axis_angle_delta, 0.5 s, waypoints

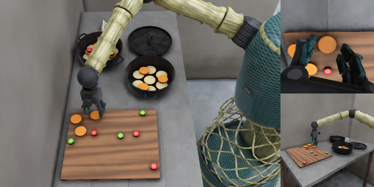R 846 -259 866, 0 -1 -100, -75 66 0, 62. Base. Camera 993 575 1993, -26 -57 -78, -91 42 0

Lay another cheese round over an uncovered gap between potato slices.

position: 0.0 -0.1 -2.8; rotation: -0.45 -0.89 0.11 0.1; gripper: 6.9
base: 0.0 0.0 0.0
